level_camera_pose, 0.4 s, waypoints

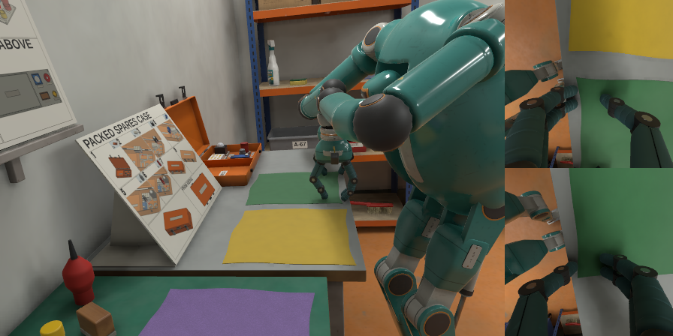R 210 383 1133, -3 100 1, -98 -4 18, 32, tips 0 -25 146, 12 24 147, -12 24 147. L 177 384 941, 0 100 1, -98 0 20, 32, tips 0 25 145, 12 -24 146, -12 -24 147. Base. Camera 400, -3 30 95, 100 9 0
R552596533497600501402496518032t500500500i500500500m500500500 L544596485500600501402500520032t500500500i500500500m500500500 B500500500

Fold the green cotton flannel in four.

R552596533497600501402496518020t500505500i500493500m500494500 L544596485500600501402500520022t500494500i500505500m500505500
